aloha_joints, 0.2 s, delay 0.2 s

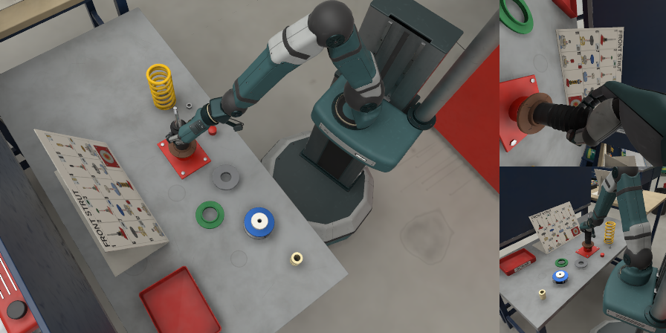R joints 42 23 128 -23 -54, 447 -373 174, -2 -64 -77, 100 -3 0, 45, tips 15 16 124, 21 75 125, 4 76 125. Torso joints 576. Base. Camera 825 138 1372, -33 -21 -92, -64 77 6
[0.732, 0.406, 2.232, -0.407, -0.949, 0.46, 0.015, 0.016, 0.124, 0.021, 0.075, 0.125, 0.004, 0.076, 0.125, 0.576, 0.000, 0.000, 0.000]

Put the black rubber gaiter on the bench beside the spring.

[0.732, 0.287, 2.219, -0.274, -0.950, 0.31, 0.016, 0.028, 0.122, 0.020, 0.067, 0.124, 0.004, 0.071, 0.124, 0.576, 0.000, 0.000, 0.000]
